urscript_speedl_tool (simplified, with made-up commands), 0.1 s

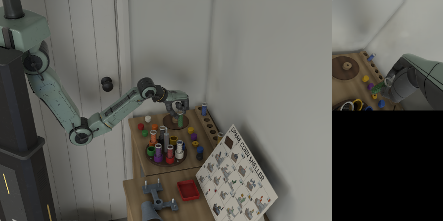R 76 1237 1672, 26 96 1, 78 -22 58, 10, tips 19 35 148, 21 77 150, 8 53 76, -13 51 68. Base. Camera 1415, 1 59 81, 100 -1 0

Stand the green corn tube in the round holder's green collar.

speedl(in_tool([0.021, -0.214, -0.088, 0.05, -0.01, 0.23]), a=5)
rq_move(255)
set_thumb([0.000, 0.000, 0.000])
set_index([0.000, 0.000, 0.000])
set_middle([0.000, 0.000, 0.000])
set_ring([0.000, 0.000, 0.000])
set_base([0.000, 0.000, 0.00])
